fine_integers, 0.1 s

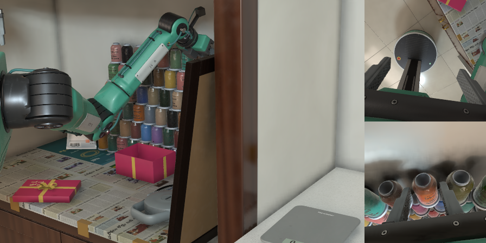R 660 -724 420, 52 -63 -58, -77 -63 0, 47. L 421 -53 542, 0 0 -100, 0 -100 0, 110. Camera -1233 -388 775, 95 -12 -28, -13 -99 -3
66031,-72435,41967,22502,-10656,11591,4678,42135,-5274,54249,-31403,-23,45,11000

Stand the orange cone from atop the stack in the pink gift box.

67040,-73689,42091,22466,-10650,11636,4678,42131,-5223,54259,-31417,-24,31,11000
